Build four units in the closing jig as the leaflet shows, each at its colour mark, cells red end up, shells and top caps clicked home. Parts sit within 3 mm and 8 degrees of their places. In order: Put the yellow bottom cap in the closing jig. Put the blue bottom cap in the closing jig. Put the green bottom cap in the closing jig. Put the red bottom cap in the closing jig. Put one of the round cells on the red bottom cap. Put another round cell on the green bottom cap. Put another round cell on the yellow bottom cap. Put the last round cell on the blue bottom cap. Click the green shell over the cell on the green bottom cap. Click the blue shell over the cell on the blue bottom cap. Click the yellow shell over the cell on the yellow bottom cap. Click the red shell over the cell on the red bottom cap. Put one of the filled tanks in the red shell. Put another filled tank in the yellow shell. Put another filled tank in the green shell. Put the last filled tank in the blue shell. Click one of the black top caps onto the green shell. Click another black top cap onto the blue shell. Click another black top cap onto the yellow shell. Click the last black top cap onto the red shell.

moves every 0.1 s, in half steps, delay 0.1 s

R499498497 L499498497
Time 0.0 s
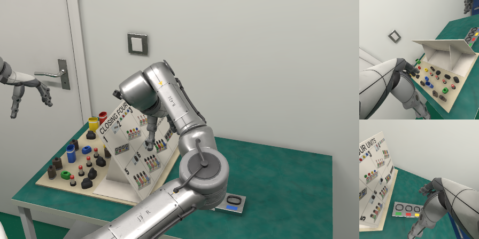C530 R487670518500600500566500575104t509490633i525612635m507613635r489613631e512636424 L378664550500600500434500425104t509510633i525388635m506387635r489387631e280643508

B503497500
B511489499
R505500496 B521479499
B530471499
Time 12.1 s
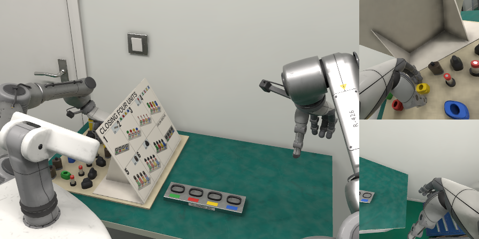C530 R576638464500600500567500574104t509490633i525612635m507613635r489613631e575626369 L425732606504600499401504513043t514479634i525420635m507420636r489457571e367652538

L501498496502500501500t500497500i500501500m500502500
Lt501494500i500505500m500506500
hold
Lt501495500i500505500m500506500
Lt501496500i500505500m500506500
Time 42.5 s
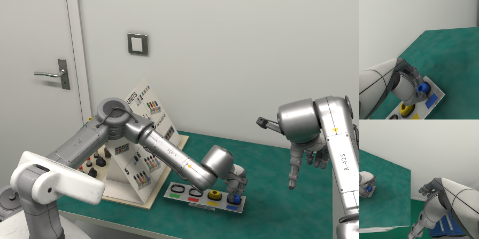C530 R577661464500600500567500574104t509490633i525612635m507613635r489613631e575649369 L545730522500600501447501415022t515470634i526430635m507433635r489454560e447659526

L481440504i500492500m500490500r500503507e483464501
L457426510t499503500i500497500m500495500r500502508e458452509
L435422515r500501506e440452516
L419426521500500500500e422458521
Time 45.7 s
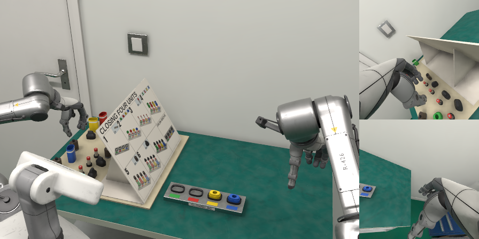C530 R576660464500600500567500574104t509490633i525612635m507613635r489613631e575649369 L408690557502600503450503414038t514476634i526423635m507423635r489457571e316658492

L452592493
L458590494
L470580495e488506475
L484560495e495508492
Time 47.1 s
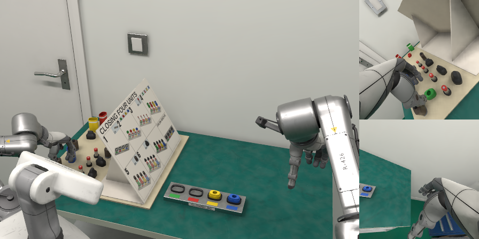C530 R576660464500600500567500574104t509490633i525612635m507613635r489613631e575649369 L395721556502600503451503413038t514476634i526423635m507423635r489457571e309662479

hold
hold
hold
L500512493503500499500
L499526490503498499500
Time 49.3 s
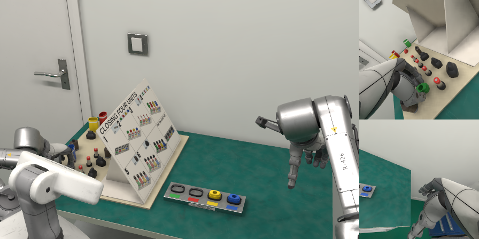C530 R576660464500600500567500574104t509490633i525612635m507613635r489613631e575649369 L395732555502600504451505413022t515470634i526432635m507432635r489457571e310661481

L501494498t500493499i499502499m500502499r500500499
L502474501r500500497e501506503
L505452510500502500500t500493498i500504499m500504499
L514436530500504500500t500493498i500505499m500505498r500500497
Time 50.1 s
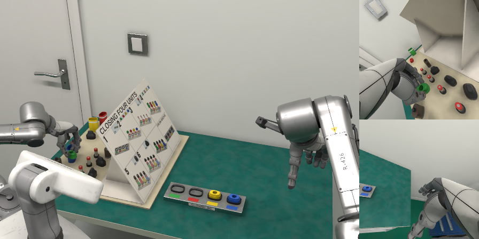C530 R576660464500600500567500574104t509490633i525612635m507613635r489613631e575649369 L401714568503600503447504415018t516467634i526433635m507433635r489457565e314658488

L536430576502516501500t501486496i499507498m500507498r500499498
L537432574502516501500t500487497i499508498r500499498
L537436572503518499500t500487496i499507498r500499498
L538436570503518499500t500486496r500499498
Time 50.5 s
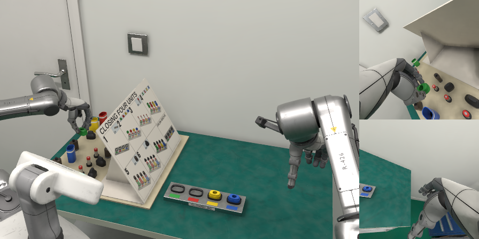C530 R576660464500600500567500574104t509490633i525612635m507613635r489613631e575649369 L409700585502600503437504422017t516467634i526434635m507434635r489455563e324654502

L540436571502518501500t500486496r500499498
L544434572502520501500t500486496
L547434571503520499500t500486496e586464558
L549434568503518499500t500486496r500499500
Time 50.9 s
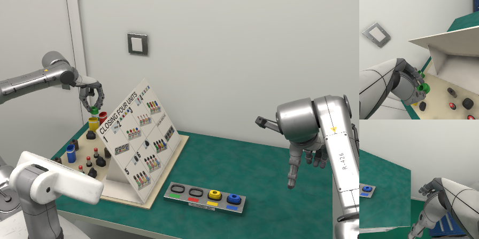C530 R576660464500600500567500574104t509490633i525612635m507613635r489613631e575649369 L418686601503600502426504433017t516467634i526434635m507434635r489454560e338648515

L552432563503518499500t500486496
L556436558502516501500t500486496
L561436554502514501500t500486496
L570436546502512501500t500486496
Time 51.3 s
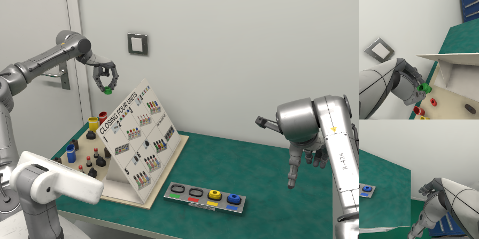C530 R576660464500600500567500574104t509490633i525612635m507613635r489613631e575649369 L430672615504600502417504444017t516467634i526434635m507434635r489453560e360641526

L580438535503510499500t500486496
L586444518503506502500t500486496
L590452501503502502500t500486496
L592462483502498501500t500486496e598482492
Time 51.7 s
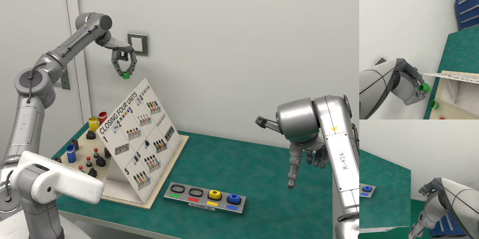C530 R576660464500600500567500574104t509490633i525612635m507613635r489613631e575649369 L449660622504600502413504450017t516467634i526434635m507434635r489453560e390638533

L591472466502494501500t500486496e551478488
L588482452503490502500t500486496e505478489
L581498441503488499500t500486496e479478491
L576512430501486498500t499486496
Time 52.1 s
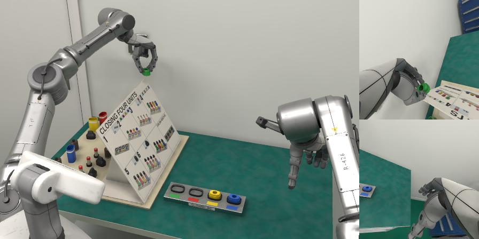C530 R576660464500600500567500574104t509490633i525612635m507613635r489613631e575649369 L469656614502600503416504446017t516467634i526434635m507434635r489453560e401633531

L569524423501482498500t499486496
L561536418501480498500t499486496
L551544418500478500500t499486496e483480486
L542550420500476500500t499486496e492480487
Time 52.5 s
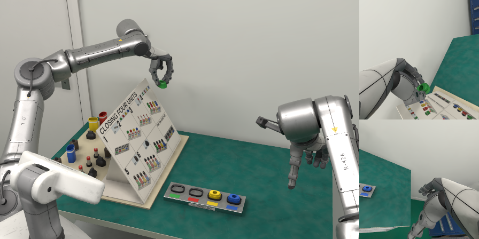C530 R576660464500600500567500574104t509490633i525612635m507613635r489613631e575649369 L484662598502600505425504435017t516467634i526434635m507434635r489453560e393628528

L536556419500476500500t499486496e498484489
L529564419500474500500t499486496
L526568419498474499500t499486496
L522570422498474499500t499486496
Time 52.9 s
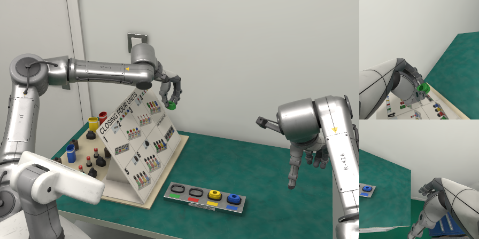C530 R576660464500600500567500574104t509490633i525612635m507613635r489613631e575649369 L491675580501600506439505421017t516467634i526434635m507434635r489453560e390623525

L516570424500474500500t499487496
L512570427499476502500t499487496e533498500
L512572427497478501500t499486496e542498501
L509576427498478499500t499486496
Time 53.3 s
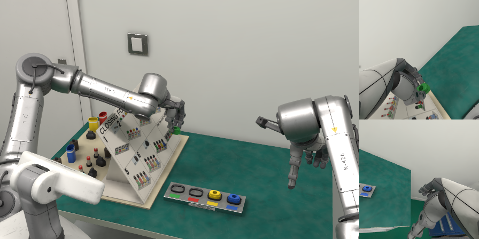C530 R576660464500600500567500574104t509490633i525612635m507613635r489613631e575649369 L495691564499600505454505411017t516467634i526434635m507434635r489453560e394623525

L507580426500482500500t499486496
L505578429499486502500t499486496
L504576431497488501500t499486496e552516505
L502572435498492499500t499487496e552518505
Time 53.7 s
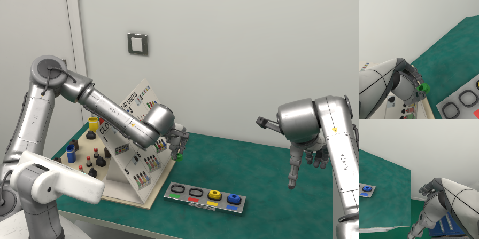C530 R576660464500600500567500574104t509490633i525612635m507613635r489613631e575649369 L497709548499600505466505406017t516467634i526434635m507434635r489453560e403625526

L503566440500496500500t499487496
L501552458t499486496
L499536476t498486496
L499520487t498486496
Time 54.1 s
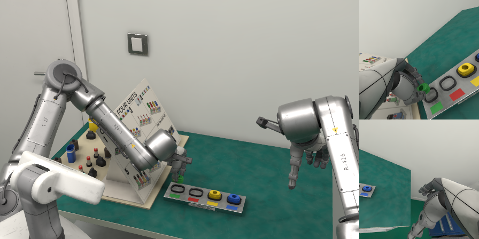C530 R577661464500600500567500574104t509490633i525612635m507613635r489613631e575649369 L497722537499600505469505405017t516467634i526434635m507434635r489453560e412629527

L499510494498498499500t498486496
Lt498486496
L498500499500500500500t498487496
Lt498487496
Lt498486496
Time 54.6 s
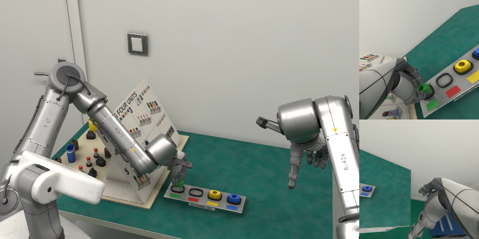C530 R577660464500600500567500574104t509490633i525612635m507613635r489613631e575649369 L498725536499600505470504405017t516467634i526434635m507434635r489453560e414630528

Lt498486496
Lt498486496
Lt498487496
Lt498487496
L496498499t498486496
Lt498486496
Lt498486496
Lt498487496
Lt498487496
Lt498487496
Lt498486496
Lt498486496
Lt497487496
Lt497487496
Lt497487496
L498502499t497486496
L497508501498500499500t497486496
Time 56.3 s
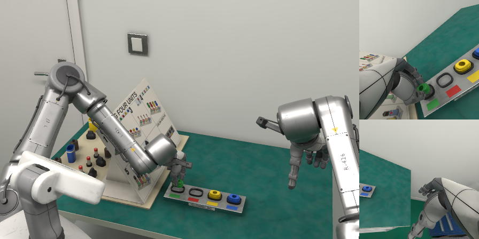C530 R577660464500600500567500574104t509490633i525612635m507613635r489613631e575649369 L497725536499600505470504405017t516467634i526434635m507434635r489453560e414630528

L497512501498502499500t497487496
L498514499t497487496
L497514498t497487496
L498510499t497486496
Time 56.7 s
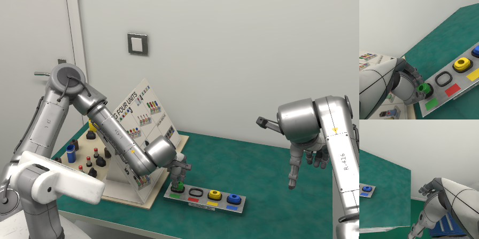C530 R576660464500600500567500574104t509490633i525612635m507613635r489613631e575649369 L497727536499600504469504405017t516467634i526434635m507434635r489453560e414632529

L498506499t497486496
L497504501t497487496
L497502501t497487496
Lt497487496
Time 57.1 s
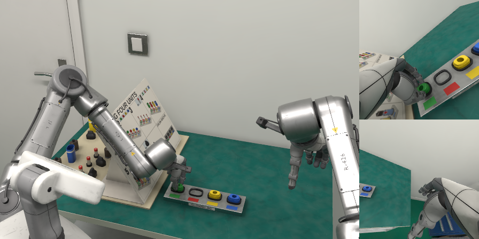C530 R577660464500600500567500574104t509490633i525612635m507613635r489613631e575649369 L497729536499600504469504405017t516467634i526434635m507434635r489453560e415634530

Lt497486496i499506498
Lt497486496
Lt497486496
Lt498492498i499503499m500503498
L498502499t500499500i500501500m500501500
Lt500501500i500499500m500499500
hold
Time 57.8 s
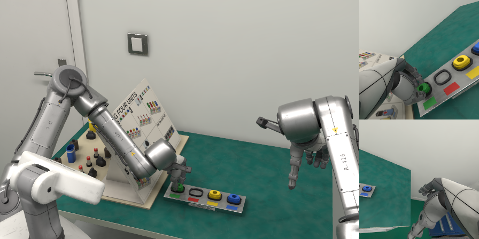C530 R577660464500600500567500574104t509490633i525612635m507613635r489613631e575649369 L497729536499600504469504405018t516468634i526434635m507434635r489453560e415634530

Lt500501500i500499500m500499500
Lt500501500i500499500m500498500
L495492504t499504500i500495500m500495500e498492496
L490470512t499509500i500489500m500490500r500502505
L480444523t498512500i500487500m500488500r500503507
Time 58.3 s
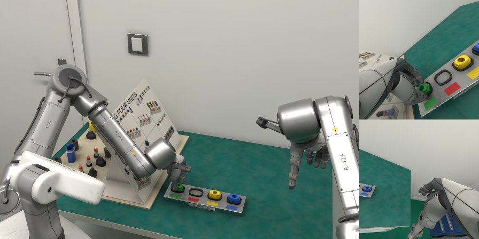C530 R577661464500600500567500574104t509490633i525612635m507613635r489613631e575649369 L497728537499600504469504405026t515472634i526430635m507430635r489453561e414633529

L472430536t498510500i500489500m500489500r500503507
L464422548501502498500t499505500r500501505e436470489
L461418556500504500500t500501500r500500504
L459416557500504500500
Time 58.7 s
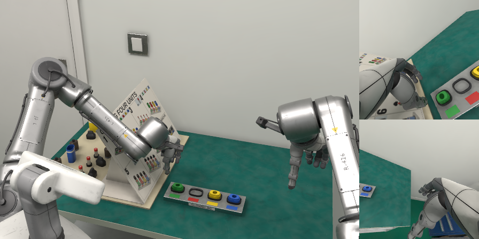C530 R576660464500600500567500574104t509490633i525612635m507613635r489613631e575649369 L491713546500600504468504405049t513482634i526417635m507417635r489456569e402627527

L460416555500506500500
L459418557500506500500
L457420555500506500500e446490484
L457420555502508501500e452490483
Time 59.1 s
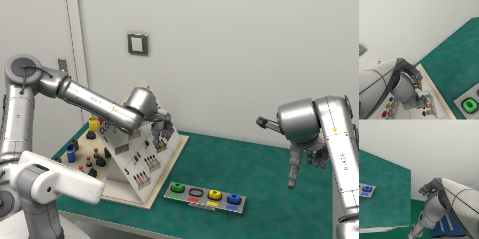C530 R576660464500600500567500574104t509490633i525612635m507613635r489613631e575649369 L482695559500600503464503407049t513482634i526417635m507417635r489456571e386624525

L455420554502508501500e457494486
L452420555501508498500e460498488
L450422556501508498500
L447422556502508501500
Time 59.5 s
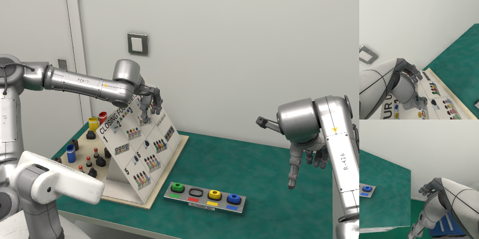C530 R576660464500600500567500574104t509490633i525612635m507613635r489613631e575649369 L472678571501600504458504409049t513482634i526417635m507417635r489456571e375622521

L443424554502508501500
L440430552500510500500
L433436552500510500500e476504494
L425452554502508501500e477506495
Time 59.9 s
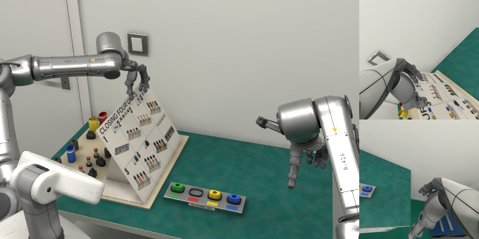C530 R576660464500600500567500574104t509490633i525612635m507613635r489613631e575649369 L460662584501600503451504413049t513482634i526417635m507417635r489456571e367624519

L421476556502508501500e476518501
L423508560500508500500e475526505
L432542561500510500500e478528507
L446566558500510500500
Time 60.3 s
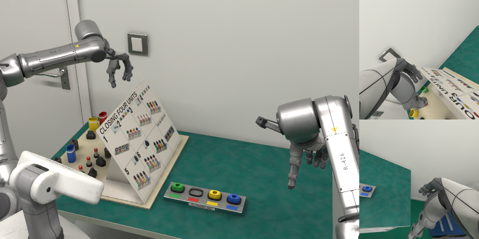C530 R576660464500600500567500574104t509490633i525612635m507613635r489613631e575649369 L443660597502600503445503416049t513482634i526417635m507417635r489456571e360627519

L461578553503508499500
L468586549503506499500
L475588546501508498500
L479588546500508500500e519522519
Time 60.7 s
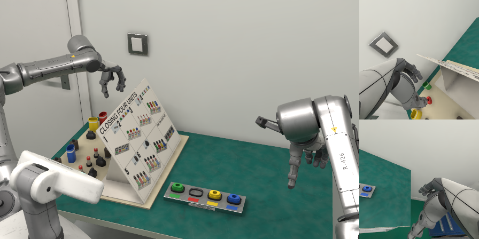C530 R576660464500600500567500574104t509490633i525612635m507613635r489613631e575649369 L435678609502600503440504420049t513482634i526417635m507417635r489456571e358634522

L482590546500506500500e526520522
L485592545501506498500e529526526
L485594545503506499500
L486592543503504499500
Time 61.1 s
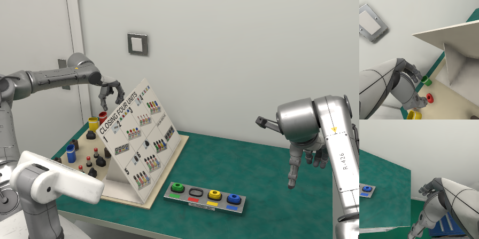C530 R576660464500600500567500574104t509490633i525612635m507613635r489613631e575649369 L431699620502600503435503424049t513482634i526417635m507417635r489456571e362640526

L488586540501504498500
L493574533
L495554523
L498532511
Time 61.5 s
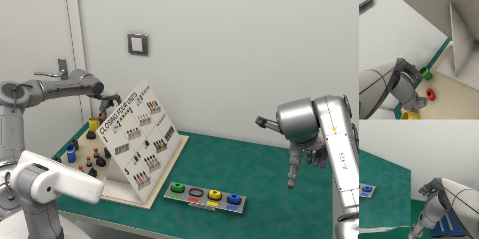C530 R576660464500600500567500574104t509490633i525612635m507613635r489613631e575649369 L428717629503600502433504425049t513482634i526417635m507417635r489456571e368648532

L499514502
L501502498
hold
hold
L499498497
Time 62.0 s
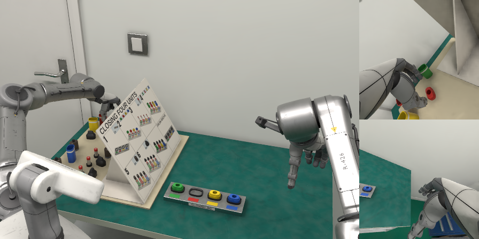C530 R576660464500600500567500574104t509490633i525612635m507613635r489613631e575649369 L428720630503600503434504425049t513482634i526417635m507417635r489456571e370651534

hold
L501506496e512500503
L502524494
L503536495
L501538496
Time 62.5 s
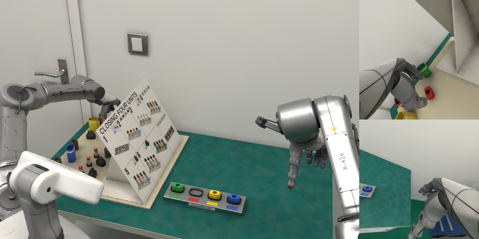C530 R576660464500600500567500574104t509490633i525612635m507613635r489613631e575649369 L428723630503600503434504425049t513482634i526417635m507417635r489456571e371651534

L499530497
L501524496
L501514496
L501506496
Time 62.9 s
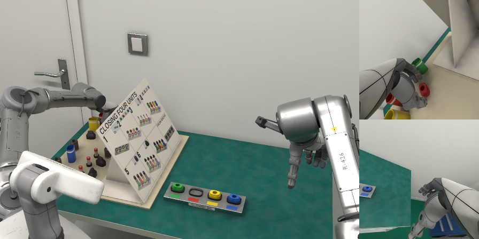C530 R576660464500600500567500574104t509490633i525612635m507613635r489613631e575649369 L428731630503600503434504425049t513482634i526417635m507417635r489456571e371654535

hold
hold
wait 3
L502494497
hold
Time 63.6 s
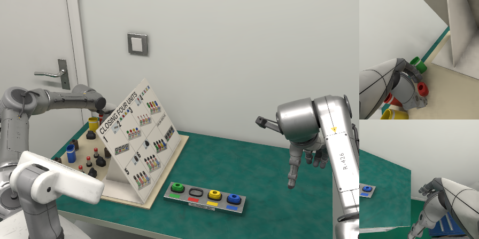C530 R576660464500600500567500574104t509490633i525612635m507613635r489613631e575649369 L429732630503600503434504425049t513482634i526417635m507417635r489456571e371655535

L501496496
hold
hold
L499500497t500498500i499501500m500501500
L499502497t501494500i499505500m500505500
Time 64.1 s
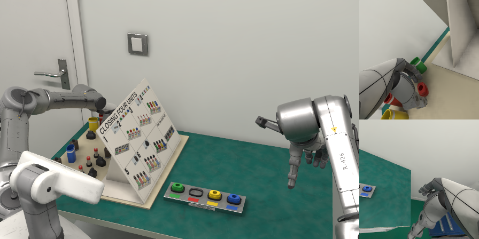C530 R576660464500600500567500574104t509490633i525612635m507613635r489613631e575649369 L429732629503600503434504425049t513482634i526417635m507417635r489456571e371655535

hold
Lt501495500i500505500m500505500
Lt501496500i500505500m500505500
Lt501496500i500505500m500505500
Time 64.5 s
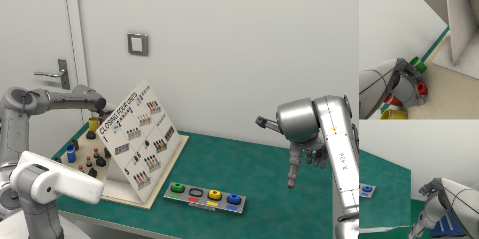C530 R576660464500600500567500574104t509490633i525612635m507613635r489613631e575649369 L429732629503600503434504425037t514476634i525422635m507423635r489456571e371655535

Lt501496500i500505500m500505500
Lt500501500i500502500m500505500
Lt500496499m500501499
Lt501492498i500502499m500502499r500500498
Lt501491498m500501499r500500497
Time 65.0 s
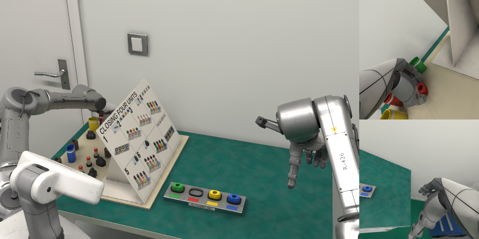C530 R576660464500600500567500574104t509490633i525612635m507613635r489613631e575649369 L429732629503600503434504425032t514474634i525426636m507427635r489456571e371655535

Li500504499m500503499r500500497
Lt500494499m500504499r500500497
Lt500495499r500499497
Lt500494499
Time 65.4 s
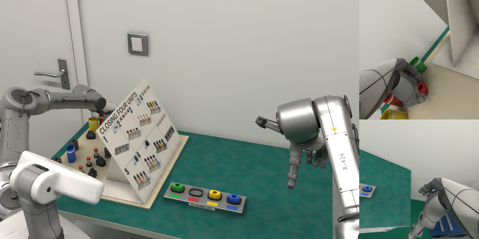C530 R576660464500600500567500574104t509490633i525612635m507613635r489613631e575649369 L429732629503600503434504425029t515472634i526427635m507427635r489456567e371655535

Lt500494499
L499492497t500494499
L499482497t500494499
L499472497t500493499
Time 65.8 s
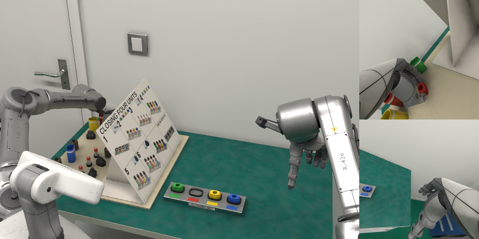C530 R576660464500600500567500574104t509490633i525612635m507613635r489613631e575649369 L429731630503600503434504425029t515472634i526427635m507427635r489455565e371655535

L501466496t500492499m500504499r500500499e508486498
L501460496t500491498i499504499m500505498r500500498
L501458498t500490498i499505499m500506498
L499474497t501488497i499506499m500507498r500499498
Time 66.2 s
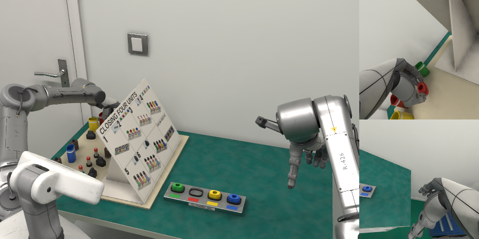C530 R576660464500600500567500574104t509490633i525612635m507613635r489613631e575649369 L429724629503600503434504425028t515472634i526427635m507427635r489455564e371652534

Lt501487497
L499496497t501486497i499507499m500508498r500499498
Lt501486496m500508497
L501492496t501486497r500499498
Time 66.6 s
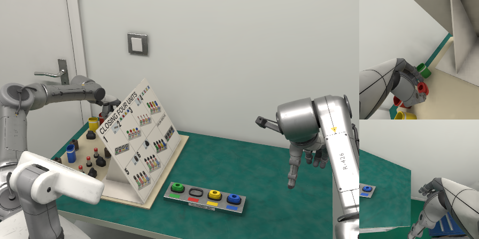C530 R576660464500600500567500574104t509490633i525612635m507613635r489613631e575649369 L429722630503600503434504425028t515471634i526428635m507427636r489454562e370651534

L503472495502496501500t501486497
L505448492502490501500t501487497
L512424482500484500500t501486497
L518404476500480500500t501486496
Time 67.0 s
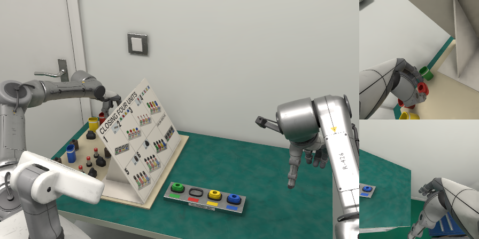C530 R576660464500600500567500574104t509490633i525612635m507613635r489613631e575649369 L429715629502600504438504422028t515471634i526428636m507427636r489453560e370648533

L523396472499476502500t501486496
L524398470499474502500t501486497
L528398468500472500500t501486497
L531398467500470500500t501486497
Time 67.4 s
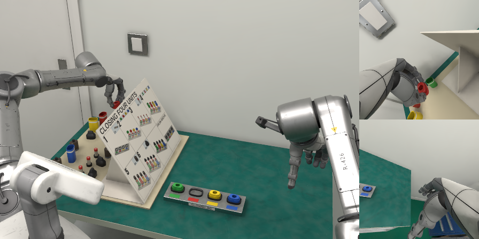C530 R576660464500600500567500574104t509490633i525612635m507613635r489613631e575649369 L434693623502600504453504412027t515471634i526428636m507427636r489453560e368638528

L536398464501468503500t501486497
L538400463501466503500t501486496e535470497
L544404462499466502500t501486496e547468497
L548412459499466502500t501486496e561460494
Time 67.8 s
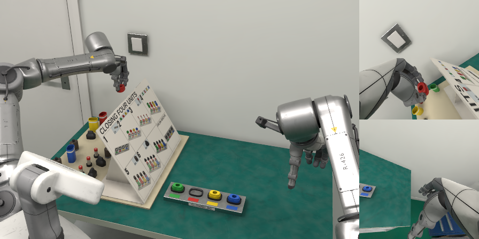C530 R576660464500600500567500574104t509490633i525612635m507613635r489613631e575649369 L442671616501600505477505403027t515471634i526428636m507427636r489453560e371631525

L557418456499464502500t501487497e574454489
L565428452499464502500t501487497e584456488
L575446446499464502500t501487497e594460487
L582464444499464502500t501486497e602466485
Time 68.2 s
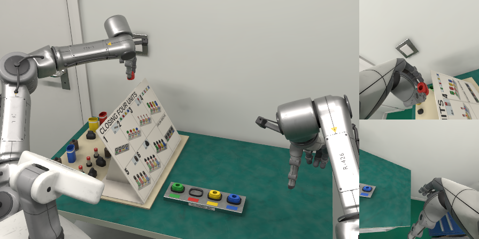C530 R576660464500600500567500574104t509490633i525612635m507613635r489613631e575649369 L455655606499600504504504400027t515471634i526428636m507427635r489453560e384621522

L586486441498464503500t501486497e607476486
L587504440499464502500t501486497e607486486
L581520441499464502500t501486497e602494485
L575532439499464502500t501486497e598502485
